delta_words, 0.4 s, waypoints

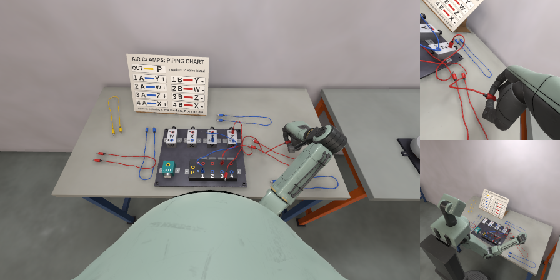R 346 698 452, 7 100 5, -12 -4 99, 1, tips 22 41 128, 25 68 130, 8 54 76, -13 52 68. Base. Head 0 56. Camera 811, 0 83 56, 100 0 0

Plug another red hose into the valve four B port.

R left 50 up 133 near 19 tipaway 6 cw 23 tipright 13 close 1t501509496i501491495m500500500r500500500 B500500500
